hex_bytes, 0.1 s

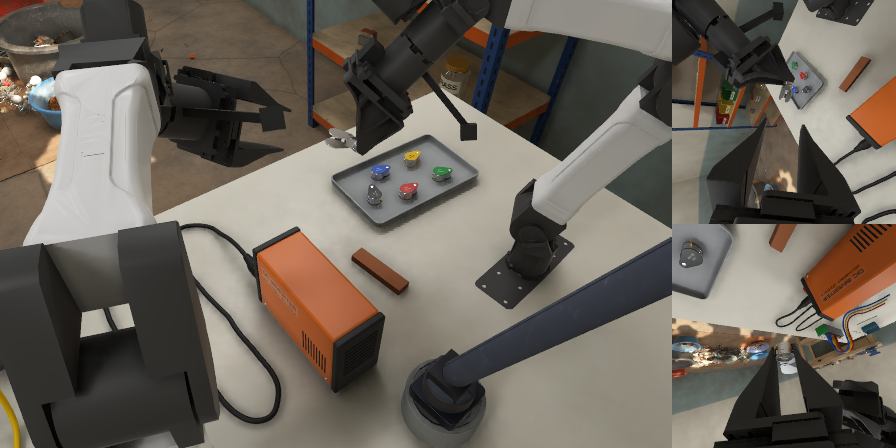R 54 448 588, -65 75 -11, 0 -15 -99, 23. L -57 367 505, 56 54 63, -19 82 -53, 44. Camera 649, 2 72 69, 100 -3 0

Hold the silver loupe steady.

7D68537ED7A0811776BFB8157F58558088127FE69D
